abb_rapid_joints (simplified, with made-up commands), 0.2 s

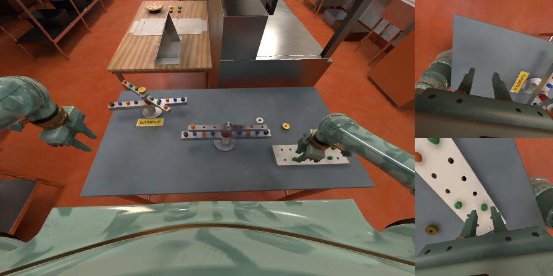R joints 9 63 -28 109 86 -97 -11, 338 -397 55, 0 -1 -100, -94 34 -1, 30. L joints 19 72 -21 118 112 -115 -18, 350 396 188, 0 -2 -100, 100 1 0, 39. Torso joints 445. Base. Camera 102 -2 616, 51 -1 -86, -3 -100 0
T_ROB_R: MoveAbsJ [8.6,62.9,-27.5,108.9,86.3,-97.1,-10.7], v10, fine, tool0;
T_ROB_R: g_MoveTo 30.3;
T_ROB_L: MoveAbsJ [19.1,72.0,-21.0,118.2,112.3,-115.2,-17.8], v10, fine, tool0;
T_ROB_L: g_MoveTo 39.3;
Set_torso [444.7];
Set_base [0.0,0.0,0.0];

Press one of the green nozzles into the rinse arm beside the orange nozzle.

T_ROB_R: MoveAbsJ [8.7,62.8,-27.6,108.9,86.3,-97.1,-11.2], v10, fine, tool0;
